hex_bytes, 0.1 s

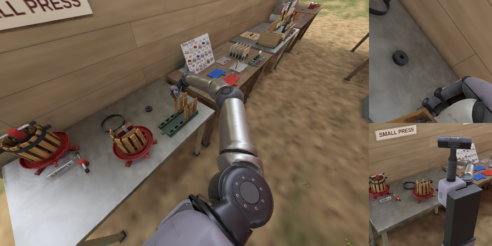R -62 536 623, 0 100 0, -76 1 65, 4, tips 12 30 105, 20 46 105, 6 47 105, -8 34 50. Base. Head -40 52. Camera 712, 0 79 61, 100 0 0

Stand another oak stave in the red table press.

9487EA7AB8007FF6D2FFF80080080080080080080080080080080D7EC800800800800800
